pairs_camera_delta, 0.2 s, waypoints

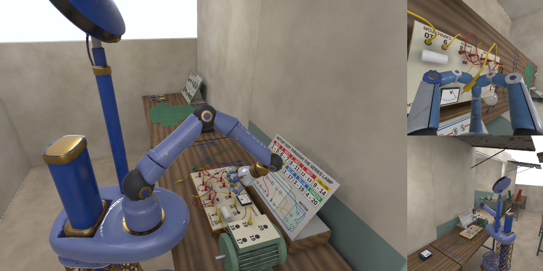R 123 224 1069, -60 47 65, 3 -80 60, 6, tips 0 -14 130, 7 7 129, -7 7 129. Base. Camera 909, 1 -88 -48

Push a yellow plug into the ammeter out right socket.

position x=+4 y=+59 z=+10 rotation rx=+0.3 ry=-5.5 rz=+6.8 grip=-6 thumb thumb_x=+0 thumb_y=+11 thumb_z=-7 index index_x=-8 index_y=-10 index_z=-9 middle middle_x=+8 middle_y=-9 middle_z=-9 | base forward=+0 left=+0 turn_left=+0.0
